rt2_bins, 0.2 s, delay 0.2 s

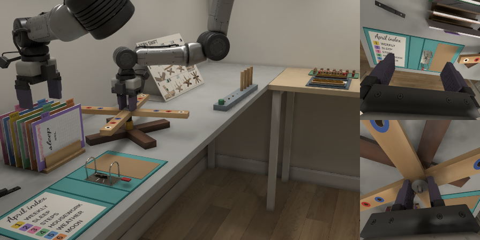R 328 48 108, 0 0 -100, -100 1 0, 31. L 330 448 239, 0 0 -100, 0 -100 0, 94. Base. Camera -456 1215 518, 42 -85 -32, -90 -44 -2

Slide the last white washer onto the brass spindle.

0 128 128 128 128 128 128 128 128 128 128 128 128 128 0 128 128 128
